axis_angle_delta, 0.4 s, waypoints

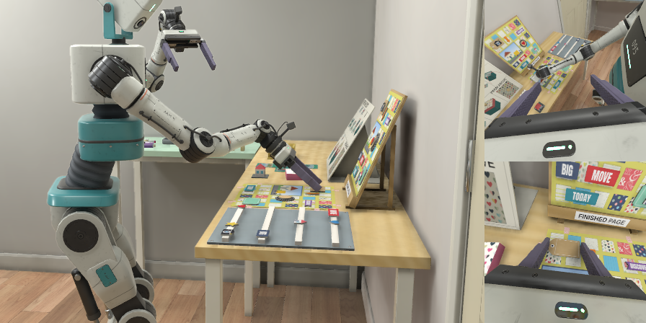R 694 -54 819, 71 -23 -67, -31 -95 0, 79. L 316 153 1198, 27 -71 -65, -94 -33 -2, 128. Base. Camera 110 -1852 1236, 18 97 -18, 98 -18 0

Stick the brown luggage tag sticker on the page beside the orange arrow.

right position: 0.0 -0.1 0.0; rotation: -0.11 0.77 -0.63 0.1; gripper: 9.4
base: 0.0 0.0 0.0
